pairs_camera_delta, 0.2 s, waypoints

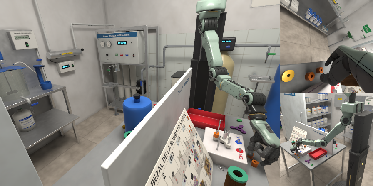R 524 288 616, -30 91 27, 28 36 -89, 19, tips 19 29 149, 20 83 150, 8 52 90, -14 49 79. Base. Camera 576, -5 -92 -38

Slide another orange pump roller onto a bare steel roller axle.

position x=+0 y=+9 z=+2 thumb thumb_x=+0 thumb_y=+0 thumb_z=+0 index index_x=+0 index_y=-1 index_z=+0 middle middle_x=+0 middle_y=+0 middle_z=-1 ring ring_x=+0 ring_y=+0 ring_z=+0 | base forward=+0 left=+0 turn_left=+0.0
